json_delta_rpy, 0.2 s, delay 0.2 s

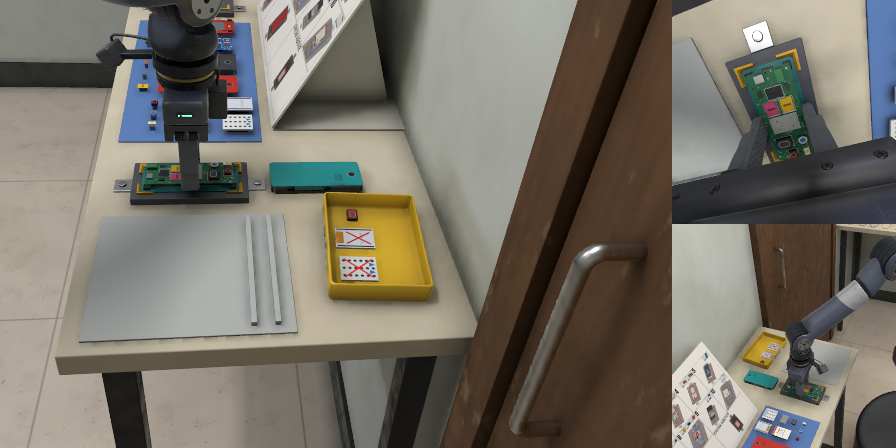R 570 -75 25, 0 0 -100, 78 62 0, 42. Base. Camera 29 -555 531, 69 35 -63, 51 -86 8

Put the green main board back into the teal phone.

{"arm": {"position": {"x": -0.4, "y": -0.4, "z": -1.9}, "grip": 0.29}}
